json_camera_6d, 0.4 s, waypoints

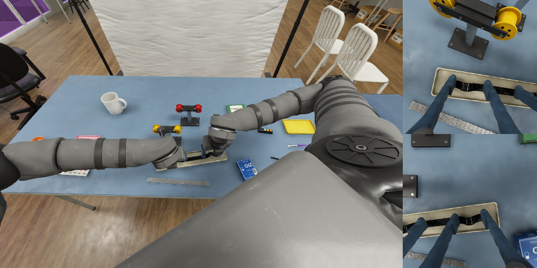R 44 87 699, -8 42 90, 98 -13 15, 52. L -112 109 682, -3 24 97, 98 -17 7, 66. Camera 638, 0 -59 -81
{"right": {"position": [0.044, 0.087, 0.699], "rotation": [-0.177, -0.898, 0.404, 0.981, -0.125, 0.150], "gripper": 0.052}, "left": {"position": [-0.112, 0.109, 0.682], "rotation": [-0.183, -0.956, 0.227, 0.983, -0.172, 0.070], "gripper": 0.066}}

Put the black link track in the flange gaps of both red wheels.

{"right": {"position": [0.045, 0.092, 0.706], "rotation": [-0.179, -0.897, 0.403, 0.981, -0.132, 0.142], "gripper": 0.046}, "left": {"position": [-0.115, 0.114, 0.688], "rotation": [-0.180, -0.956, 0.233, 0.983, -0.166, 0.080], "gripper": 0.039}}
